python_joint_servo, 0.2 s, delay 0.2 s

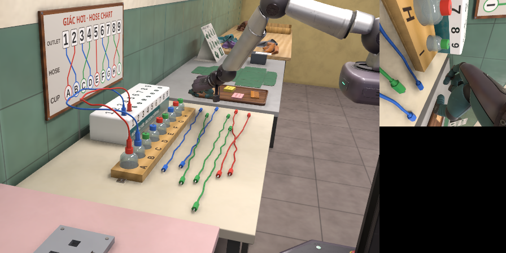R joints 0 78 -25 75 44 -20 -62, 675 -284 73, 1 -74 -67, 100 2 -1, 14, tips 17 26 107, 17 67 108, 7 43 74, -10 40 66, -21 39 60. Torso joints 795. Base. Camera 368 1385 566, 19 -92 -35, -97 -23 6
arm.servo_j([0.003, 1.355, -0.438, 1.305, 0.773, -0.351, -1.082])
arm.gripper.move(0.014)
arm.move_thumb(0.017, 0.026, 0.107)
arm.move_index(0.017, 0.067, 0.108)
arm.move_middle(0.007, 0.043, 0.074)
arm.move_ring(-0.010, 0.040, 0.066)
arm.move_little(-0.021, 0.039, 0.060)
torso.move(0.795)
base.move(0.000, 0.000, 0.000)

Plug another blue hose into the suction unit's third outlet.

arm.servo_j([0.012, 1.377, -0.474, 1.258, 0.830, -0.297, -1.105])
arm.gripper.move(0.015)
arm.move_index(0.018, 0.068, 0.108)
arm.move_middle(0.007, 0.043, 0.073)
